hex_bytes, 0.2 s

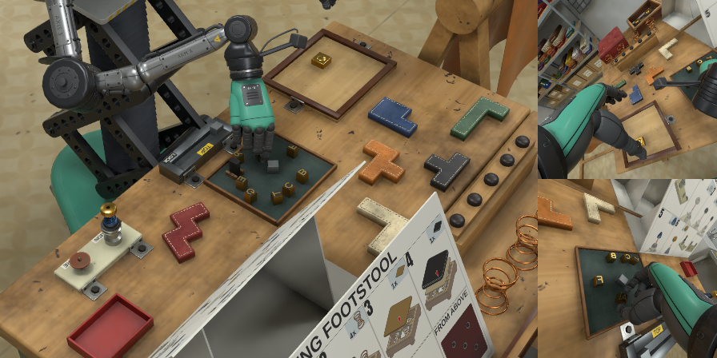R 6 1142 1188, 0 100 0, 21 0 -98, 14, tips 15 26 124, 15 67 126, 7 44 74, -10 40 66, -21 40 59. L 77 935 1390, 0 100 0, -83 0 56, 96, tips 15 12 123, 21 -106 124, 4 -106 125, -13 -107 122, -28 -104 102. Camera 1175, 1 72 70, 100 -2 0

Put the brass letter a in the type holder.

800800800800800800D96800800800800800800800800800800800800800800800800800800800800800000800800800800800800800800800800800800800800800
